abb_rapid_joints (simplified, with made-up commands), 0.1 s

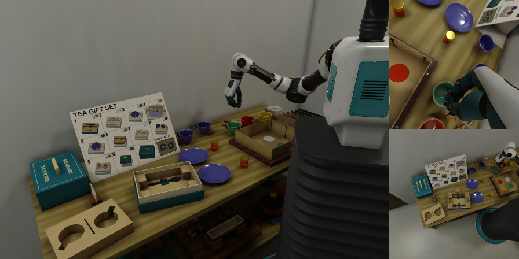R joints 22 46 102 57 -110 -31, 409 -441 178, -32 -30 -90, 64 63 -44, 0, tips 15 41 124, 24 53 125, 7 54 125, -10 43 56, -22 42 51. Torso joints 387. Base. Camera 251 887 673, 26 -86 -43, -96 -27 -3
MoveAbsJ [22.3,46.0,102.0,57.0,-110.4,-31.2], v10, fine, tool0;
g_MoveTo 0.0;
Set_thumb [15.1,41.5,124.5];
Set_index [24.1,52.8,125.5];
Set_middle [6.8,54.0,124.5];
Set_ring [-9.9,42.8,56.2];
Set_little [-22.1,41.8,51.3];
Set_torso [386.7];
Set_base [0.0,0.0,0.0];

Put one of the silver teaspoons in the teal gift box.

MoveAbsJ [22.5,45.8,102.0,56.9,-110.7,-31.1], v40, fine, tool0;
Set_thumb [17.8,57.6,118.2];
Set_index [21.1,43.8,121.6];
Set_middle [5.7,47.1,121.2];
Set_ring [-10.1,42.1,55.7];
Set_little [-21.6,41.5,51.7];
Set_base [1.5,2.1,1.5];
